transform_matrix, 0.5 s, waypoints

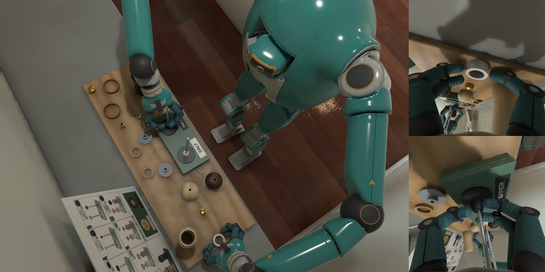R 471 -8 57, -4 49 -87, -98 17 14, 12, tips 0 -16 130, 12 17 132, -12 10 128. L 520 366 18, -2 -48 -88, 98 17 -12, 41, tips 0 29 129, 12 -28 131, -12 -29 130. Base. Camera 647 326 1010, -25 -24 -94, -84 54 9
right matrix: -0.219 -0.975 -0.036 0.471 -0.853 0.173 0.492 -0.008 -0.474 0.138 -0.870 0.057; gripper: 0.012; thumb: 0.000 -0.016 0.130; index: 0.012 0.017 0.132; middle: -0.012 0.010 0.128
left matrix: -0.212 0.977 -0.025 0.520 0.860 0.175 -0.479 0.366 -0.464 -0.123 -0.878 0.018; gripper: 0.041; thumb: 0.000 0.029 0.129; index: 0.012 -0.028 0.131; middle: -0.012 -0.029 0.130
base: 0.000 0.000 0.000

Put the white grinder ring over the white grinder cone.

right matrix: -0.220 -0.975 -0.035 0.470 -0.853 0.175 0.492 -0.008 -0.473 0.138 -0.870 0.051; gripper: 0.001; thumb: 0.000 -0.014 0.129; index: 0.012 0.014 0.130; middle: -0.012 0.010 0.129
left matrix: -0.212 0.977 -0.025 0.520 0.860 0.174 -0.479 0.365 -0.464 -0.123 -0.877 0.018; gripper: 0.026; thumb: 0.000 0.022 0.129; index: 0.012 -0.018 0.130; middle: -0.012 -0.019 0.130
